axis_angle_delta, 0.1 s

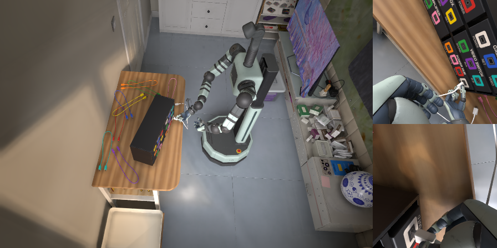R 550 160 44, 93 35 5, 3 5 -100, 2, tips 12 28 104, 13 49 104, 6 38 55, -8 36 48. L 415 306 219, 27 -95 -19, -43 -29 86, 24, tips 12 -21 104, 18 -58 106, 3 -57 105, -10 -58 102. Base. Camera 634 1269 1658, -8 -54 -83, -100 7 5

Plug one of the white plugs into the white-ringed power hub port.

right position: 0.5 -0.3 0.1; rotation: 0.24 -0.20 -0.95 0.2; gripper: 0.0; thumb: 0.1 0.9 -0.2; index: 0.1 -0.8 -0.2; middle: 0.0 0.0 -0.1; ring: 0.0 0.0 -0.1
left position: 0.0 0.0 0.0; gripper: 2.4; thumb: 0.0 0.0 0.0; index: 0.0 0.0 0.0; middle: 0.0 0.0 0.0; ring: 0.0 0.0 0.0
base: 0.0 0.0 0.0
